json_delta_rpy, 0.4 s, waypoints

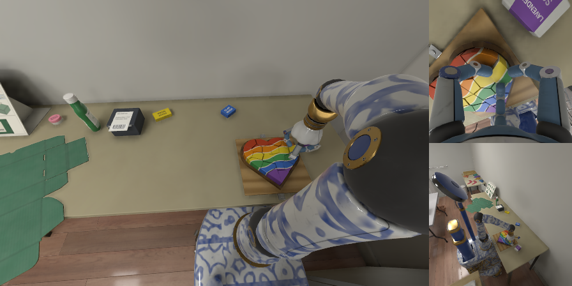R 320 -171 37, -1 -1 -100, -92 -38 1, 30, tips 0 -24 132, 20 11 133, -19 11 132. Base. Camera 13 147 535, 59 -4 -81, -6 -100 0

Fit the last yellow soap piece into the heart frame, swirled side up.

{"arm": {"position": {"x": 0.1, "y": -0.5, "z": -2.1}, "rotation": {"roll": -0.5, "pitch": 0.0, "yaw": 0.0}, "grip": 0.23, "thumb": {"thumb_x": 0.0, "thumb_y": -1.0, "thumb_z": 0.0}, "index": {"index_x": 0.9, "index_y": 1.0, "index_z": 0.1}, "middle": {"middle_x": -1.1, "middle_y": 0.9, "middle_z": 0.0}}, "base": {"forward": -0.1, "left": 0.1, "turn_left": 0.0}}
